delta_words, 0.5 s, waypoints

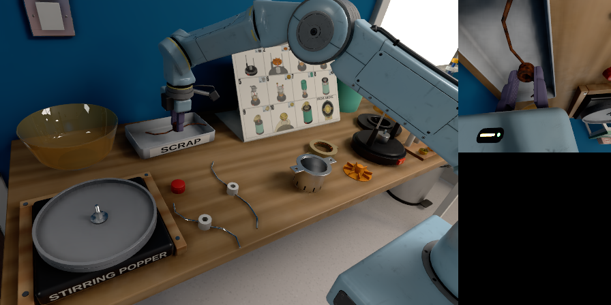R -92 381 655, 0 100 0, 56 0 -83, 25. Camera 440, 6 57 82, 99 -11 0

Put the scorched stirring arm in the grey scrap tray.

R down 37 tipaway 0 open 12
